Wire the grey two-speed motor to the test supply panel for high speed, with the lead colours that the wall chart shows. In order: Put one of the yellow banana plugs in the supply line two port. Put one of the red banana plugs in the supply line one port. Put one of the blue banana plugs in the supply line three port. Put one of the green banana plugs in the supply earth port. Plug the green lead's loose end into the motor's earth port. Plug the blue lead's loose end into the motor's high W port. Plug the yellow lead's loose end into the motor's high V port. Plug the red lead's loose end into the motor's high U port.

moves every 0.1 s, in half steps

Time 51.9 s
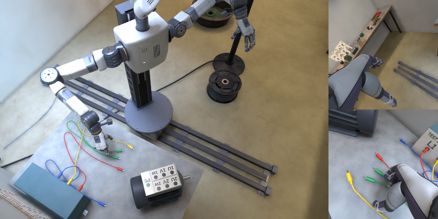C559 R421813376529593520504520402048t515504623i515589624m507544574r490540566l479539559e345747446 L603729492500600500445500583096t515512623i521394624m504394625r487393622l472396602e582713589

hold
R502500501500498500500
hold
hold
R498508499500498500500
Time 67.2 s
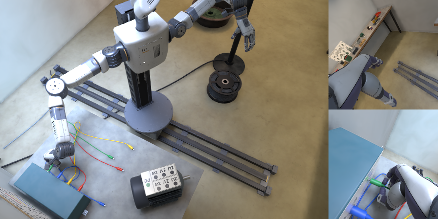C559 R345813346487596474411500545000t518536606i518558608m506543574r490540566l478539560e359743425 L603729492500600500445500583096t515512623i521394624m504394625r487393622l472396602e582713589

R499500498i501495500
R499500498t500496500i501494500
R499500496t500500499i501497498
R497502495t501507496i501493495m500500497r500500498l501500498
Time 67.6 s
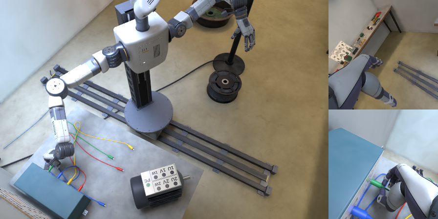C559 R345813346487596474411500545000t518534606i519554608m506543574r490540566l478539560e359743425 L603729492500600500445500583096t515512623i521394624m504394625r487393622l472396602e582713589

R497502491t501513493i502490492r500500497
R493504488t502515493i503487492m500500497l501500497
R491502481t502515492i503486491m500500497r500500497l501500497
R489504474i503485491m500500497r500500497
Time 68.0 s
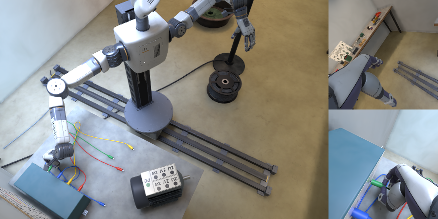C559 R345813346487596475411500545000t517538605i519554607m506544570r491540562l479539556e360743424 L603729493500600500445500583096t515512623i521394624m504394625r487393622l472396602e582713589

R490504472t503515492m500500497l500500498
Rm500500497r499500497l500500498
Rm500500497l500500498
hold
Rt503515491i504484489m500500497r500501497l500501498
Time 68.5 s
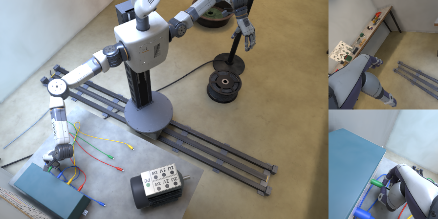C559 R345813345486596474411500545000t517538605i519554608m507544566r490540559l479539554e361743422 L603729493500600500445500583096t515512623i521394624m504394625r487393622l472396602e582713589

hold
R492504485
R495504490m500501498r500501499l500501499
R497504495
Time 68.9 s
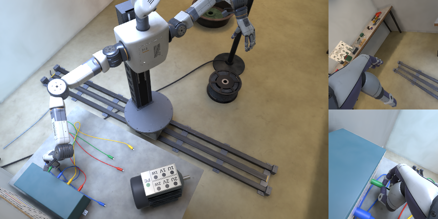C559 R345813345486596474411500545000t517538605i519554607m507544564r490541557l479540552e361743423 L603729493500600500445500583096t515512623i521394624m504394625r487393622l472396602e582713589

R502502501i504484490m500501499
R503502503t502510495i502490494m500500502r500500501l500500501
R503500505t501500499i500502498m500499506r500499504l500499503
R503498505t500493500i499511500m500499511r500499508l501498507
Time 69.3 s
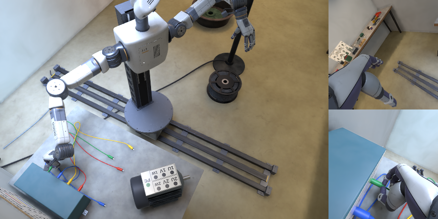C559 R345814345487596474411500545000t518537605i519554607m507544565r490541558l478541552e360743424 L603729492500600500445500583096t515512623i521394624m504394625r487393622l472396602e582713589

R503494505t499492501i498512500r500499507
R506486508t499491502i498510501m500500503
R509478511500496500500t500495502i499504501m500500502r500500502l500500502
R517472520500488500500t500498500r500500502
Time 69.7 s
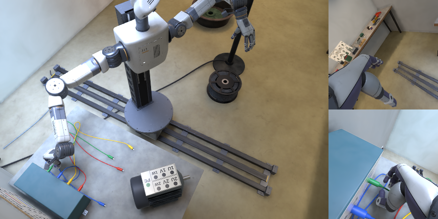C559 R346811347487596474410500544011t517528607i517566608m507543572r490540565l479539559e358743425 L603729492500600500445500583096t515512623i521394624m504394625r487393622l472396602e582713589

R525470527500480500500i500499500l500500501
R538474534498472499500t500501500
R549482538498464499500
R557490538498460499500e466516557
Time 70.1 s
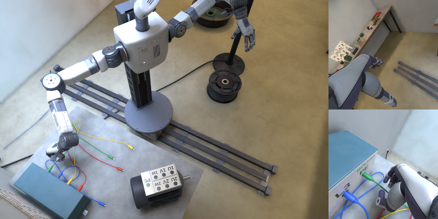C559 R351807352491595472405500531011t518528606i517565608m507543574r490540566l479539559e351745435 L603729492500600500445500583096t515512623i521394624m504394625r487393622l472396602e582713589

R562496538499458498500e472520552
R565502534499456498500
R567506533498456499500
R568510531498456499500
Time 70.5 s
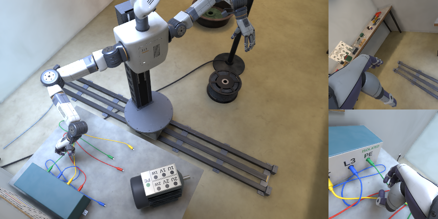C559 R366806359501595469400501499010t518529607i517565608m507543574r490540566l479539559e347748443 L603729492500600500445500583096t515512623i521394624m504394625r487393622l472396602e582713589

R567510527498458499500
R564512524499458498500
R564512522499458498500e491508522
R564514522499458498500
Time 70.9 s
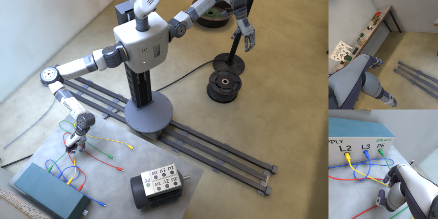C559 R379808364510595470404501471010t518529607i517565608m507543574r490540566l479539559e344748448 L603729492500600500445500583096t515512623i521394624m504394625r487393622l472396602e582713589

R568514519498458499500
R568516517498458499500
R569518515498458499500
R569520513499458498500
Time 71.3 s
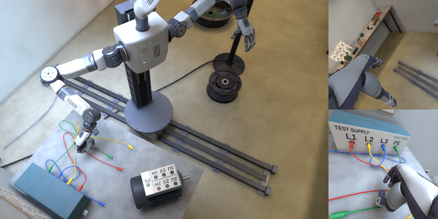C559 R392811368519594472416501446010t518529607i517565608m507543574r490540566l479539559e344748449 L603729492500600500445500583096t515512623i521394624m504394625r487393622l472396602e582713589

R568520510498458499500
R568520504498458499500e506502487
R566522497498458499500
R558520488499460498500
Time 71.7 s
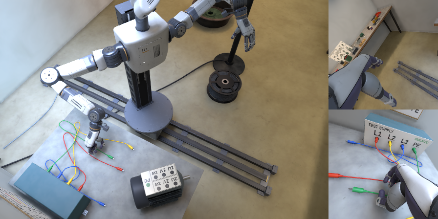C559 R406815369526594478434500425010t518529607i517565608m507543574r490540566l479539559e345748446 L603729492500600500445500583096t515512623i521394624m504394625r487393622l472396602e582712589

R547518483499464498500
R533512481498474499500
R517508484498484499500
R507504490
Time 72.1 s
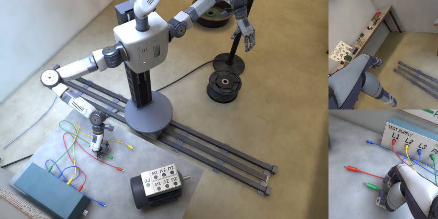C559 R413818366530594482450500414010t518529607i517565608m507543574r490540566l479539559e347747443 L603729492500600500445500583096t515512623i521394624m504394625r487393622l472396602e582713589

hold
R500500500500500500500
hold
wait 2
R502500499500498500500 B501501498
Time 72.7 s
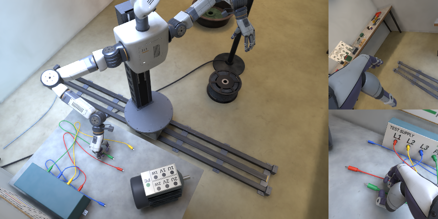C559 R413818365531594483451500413010t518529607i517565608m507543574r490540566l479539559e347747442 L603729492500600500445500583096t515512623i521394624m504394625r487393622l472396602e582713589

R506500500 B503502495
R511500499500496500500 B505502492
R513500498500496500500 B506503490
R513500498500494500500 B507504488
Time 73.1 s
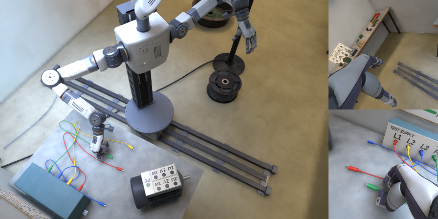C559 R413818365531594483451500413010t518529607i517565608m507543574r490540566l479539559e348746443 L604729487500600500447500585096t515512623i521394624m504394625r487393622l472396602e585713585

R517500499500494500500 B508505486
R519500500500492500500 B509505483
R521500498500492500500 B511506481
R522500496500492500500 B512507480
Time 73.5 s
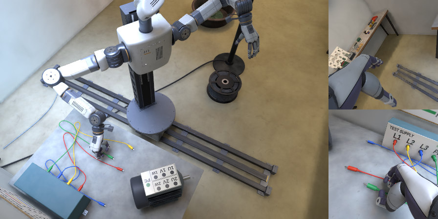C559 R413818365531594482451500413010t518529607i517565608m507543574r490540566l479539559e348746444 L606728478500600500451500587096t515512623i521394624m504394625r487393622l472396602e591712577

R524500497500490500500 B512508479
R526500496500490500500 B512508478
R526500497500490500500 B513508477
R526500496500490500500 B513509476
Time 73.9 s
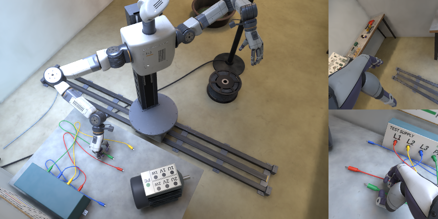C559 R413818365531594482451500413010t518529607i517565608m507543574r490540566l479539559e350746446 L608729466500600500457500590096t515512623i521394624m504394625r487393622l472396602e600712566

R525502493500490500500 B513510476
R525500495500490500500 B513510476
R525500495500488500500 B513510476
R525500493501488498500 B513510476
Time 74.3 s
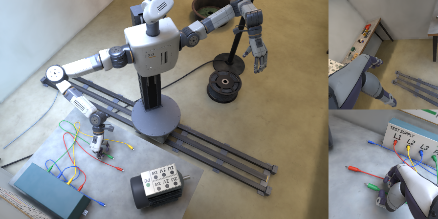C559 R414818365531594483451500413010t518529607i517565608m507543574r490540566l479539559e353745448 L610729454500600500464500593096t515512623i521394624m504394625r487393622l472396602e609712554

R523500492501490498500 B512510477
R521500492500492500500 B511510478
R521500494500492500500 B510509480
R519500493500492500500 B509508481
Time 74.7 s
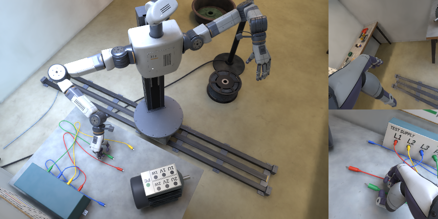C559 R414818365531593483451500413010t518529607i517565608m507543574r490540566l479539559e355745450 L612729442500600500470500595096t515512623i521394624m504394625r487393622l472396602e617712542

R516500495500492500500 B508507483
R514500494500492500500 B507507484
R512500495500494500500 B506507487
R512498495500496500500 B505505489
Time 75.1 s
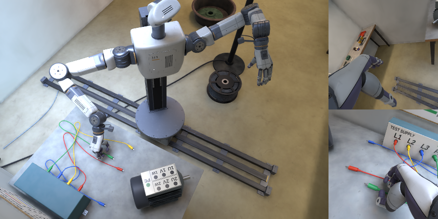C559 R414818365531593483451500413010t518529607i517565608m507543574r490540566l479539559e357744452 L612729435500600500474500596096t515512623i521394624m504394625r487393622l472396602e622712534

R509498497500496500500 B504504492
B503503494
hold
R500500500
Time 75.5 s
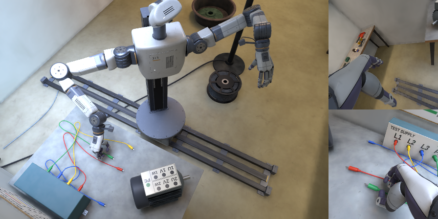C559 R414818365531593483451500413010t518529607i517565608m507543574r490540566l479539559e358744453 L612729432500600500475500597096t515512623i521394624m504394625r487393622l472396602e624712530

hold
hold
hold
hold
R507508496
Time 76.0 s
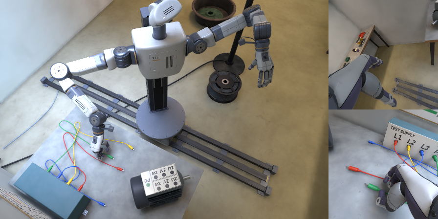C559 R414818365531593483451500413010t518529607i517565608m507543574r490540566l479539559e358744452 L612729433500600500475500597096t515512623i521394624m504394625r487393622l472396602e624713530

R515516492500502500500
R522528488
R521534486500502500500
R516534490
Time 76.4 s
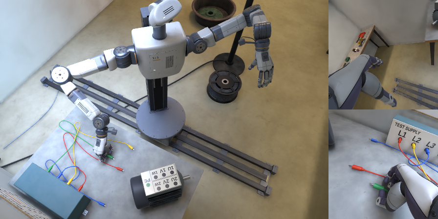C559 R418824363531593482450500413010t518529607i517565608m507543574r490540566l479539559e360744446 L612729433500600500475500597096t515512623i521394624m504394625r487393622l472396602e624713530

R507528496
R502518501
R500510500
hold
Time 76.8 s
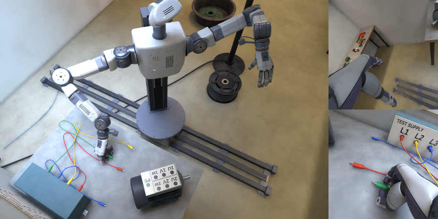C559 R418826363531593482450500413010t518529606i517565608m507543574r490540566l479539559e361745444 L612729433500600500475500597096t515512623i521394624m504394625r487393622l472396602e624712530

hold
Rt500503500i501495500
hold
Rt500504500
Ri500496500
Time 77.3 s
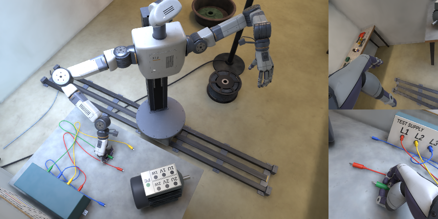C559 R418826362531593482450500413005t518532606i518561607m507543574r490540566l479539559e361745444 L612729433500600500475500597096t515512623i521394624m504394625r487393622l472396602e624713530

Rt499502501i500496501
Rt499500501i500496501
Rt500500499i500499499r500500499
Rt500503498i501497498m500500498r500500497l500501498
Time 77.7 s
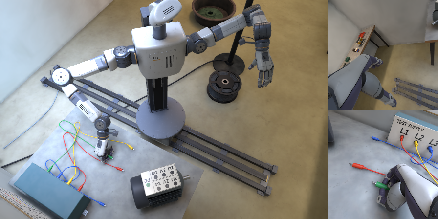C559 R418826362531593482450500413003t518532606i518558608m507543574r490540566l479539559e361745444 L612729433500600500475500597096t515512623i521394624m504394625r487393622l472396602e624713530

Rt500506496i501495496m500500497l501500497
Rm500500497r500500497
Rt500507498i501493498m500500497r500500497l501501497
Ri501493498m500500497r500500497l501500498
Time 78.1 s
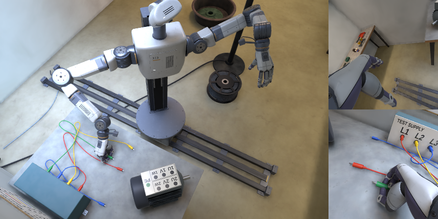C559 R418827362531593482450500413001t518534605i519558606m507543571r490540563l479539556e361745443 L612729433500600500475500597096t515512623i521394624m504394625r487393622l472396602e624713530

Rm500500497r500500497l500500498
Rm500500497r500500497l500500498
hold
Rm500500497r500501497l500501498
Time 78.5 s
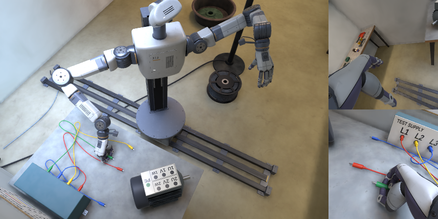C559 R418827362531593482450500413001t518534605i518558607m507543567r490540559l479540553e361745444 L612729433500600500475500597096t515512623i521394624m504394625r487393622l472396602e624713530

R500500500t501510495i502489495m500500497
R500496500t502515492i503486492
R502484499499500502500m500501498r499501499l500501499
R506470494499498504500t501512494i502488494l500501499
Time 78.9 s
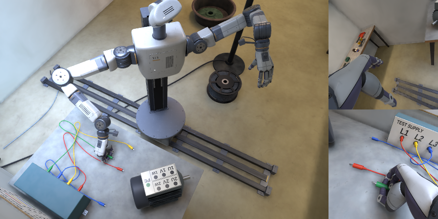C559 R418825362530594482450500413001t518535605i519557607m507544564r490541557l479541552e361745444 L612729432500600500475500597096t515512623i521394624m504394625r487393622l472396602e624713530

R517456486498494512500t501507497i502492497m500501498r499501499
R528448477500490521500m500501499r500501499l500501499
R538444470500486527500i501493496
R545442463500484534500r500502499
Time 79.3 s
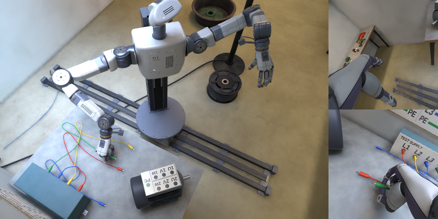C559 R423815358518597484457493410002t518534606i519557608m507545563r490542556l478542551e363743439 L612729433500600500475500597096t515512623i521394624m504394625r487393622l472396602e624712530

R545442462499482537500e546470432
R548440460499482537500
R547442462499482537500
R547442462499482537500
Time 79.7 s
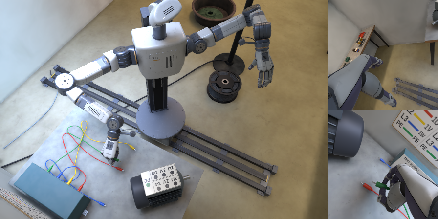C559 R431804350496599484471483406002t518534606i518557608m507545563r490543556l478542551e372737427 L612729433500600500475500597096t515512623i521394624m504394625r487393622l472396602e623712530

R545442462499482537500
R545440462499482537500
R547440464499482537500
R547440464499482537500
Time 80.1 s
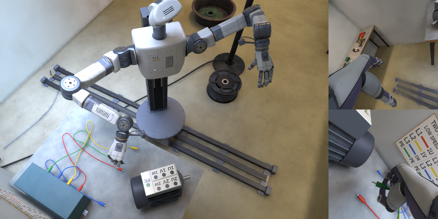C559 R439792343473595482488478403002t518534606i518557608m507545563r490543556l478542551e383730417 L612729433500600500475500597096t515512623i521394624m504394625r487393622l472396602e623712530

R547442464499482537500
R545442463499482537500
R545444463497482537500
R545444463497482537500
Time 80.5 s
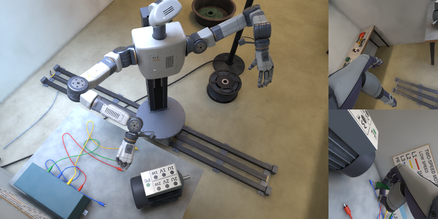C559 R447781336453585476505476403002t518534606i518557608m507545563r490543556l478542551e395723409 L612729433500600500475500597096t515512623i521394624m504394625r487393622l472396602e623712530

R547446462499482537500t501508496i502491495
R548446460499482537500t501507497i502492496e572460478
R550450461498480539500
R550450459498480539500
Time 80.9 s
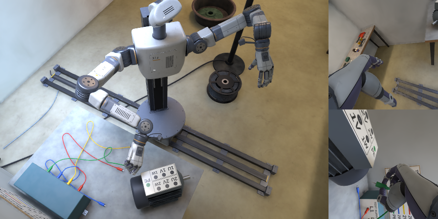C559 R456770328436571469524479405002t518534606i519557608m507545563r490543556l478542551e409716405 L612729433500600500475500597096t515512623i521394624m504394625r487393622l472396602e624712530

R550454459499480537500t501508496i501491495
R551456457499482537500t501508497i501492496
R554462454497482537500t501509496i501491495
R556468452497480537500t501511495i501489494
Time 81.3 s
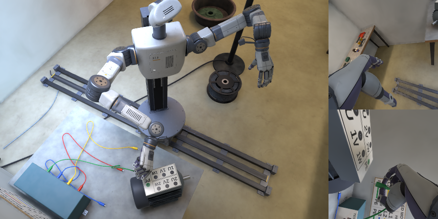C559 R466761319425553460539487409002t518534606i519557608m507545563r490543556l478542551e423712402 L612729433500600500475500597096t515512623i521394624m504394625r487393622l472396602e624712530

R556476454499482537500t501513493i501488492
R551482457500484535500t502515493i503487492
R543490463498486527500t502516491i502485490
R529496473499490518500t503517490i499485490
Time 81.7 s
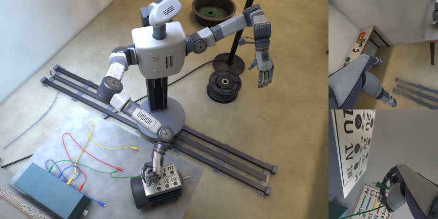C559 R475757310420536452550496414001t518535606i519557607m507545563r490543556l478542551e436713400 L612729433500600500475500597096t515512623i521394624m504394625r487393622l472396602e624712530

R517498484499494510500t503513493i502488493
Rt502508496i501493496m500500499
Rt501507497i501493497
R500502500500498500500
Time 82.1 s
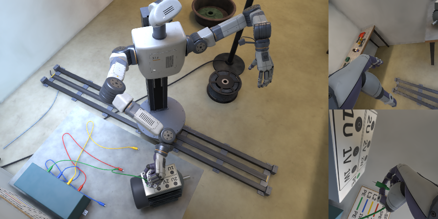C559 R476757309420533451552497414002t519534606i518557608m507545562r490543556l478542551e439714400 L612729433500600500475500597096t515512623i521394624m504394625r487393622l472396602e624712530

Rm500500501
hold
hold
hold
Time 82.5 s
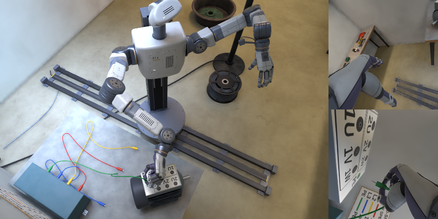C559 R476757309420533450552497415002t519534606i518557608m507545563r490543556l478542551e439714400 L612729433500600500475500597096t515512623i521394624m504394625r487393622l472396602e624712530

hold
hold
hold
hold
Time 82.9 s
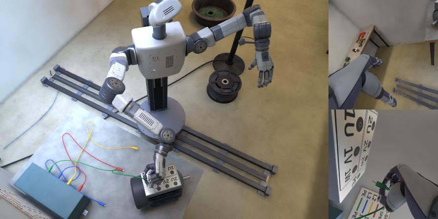C559 R476757309420533450552497415002t519534606i518557608m507545563r490543556l478542551e439714400 L612729433500600500475500597096t515512623i521394624m504394625r487393622l472396602e624712530

hold
hold
hold
hold
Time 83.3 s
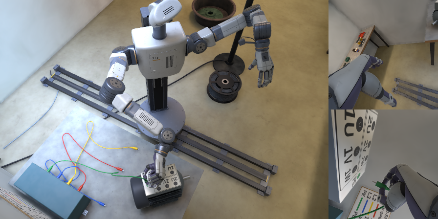C559 R476757309420533450552497415002t519534606i518557608m507545563r490543556l478542551e439714400 L612729433500600500475500597096t515512623i521394624m504394625r487393622l472396602e624712530

hold
hold
hold
R500508500501500502500
